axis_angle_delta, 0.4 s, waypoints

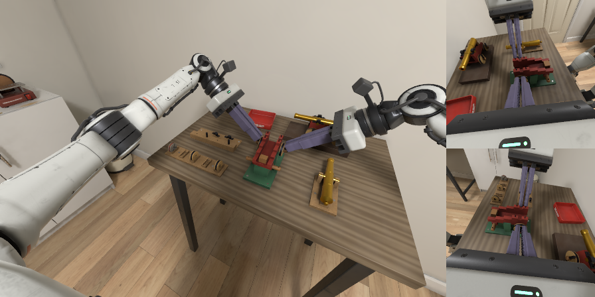R 591 1 77, 10 75 -65, 99 -13 0, 6. L 603 105 78, -10 -75 -66, -99 12 1, 6. Base. Head 22 39. Camera 149 32 389, 72 29 -63, 37 -93 0

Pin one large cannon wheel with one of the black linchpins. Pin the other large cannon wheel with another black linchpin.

right position: 0.0 0.0 0.0; rotation: 0.03 0.04 1.00 0.4; gripper: 1.6
left position: 0.0 0.0 0.0; gripper: 1.8
base: 0.0 0.0 0.0
head: 0.1 0.0
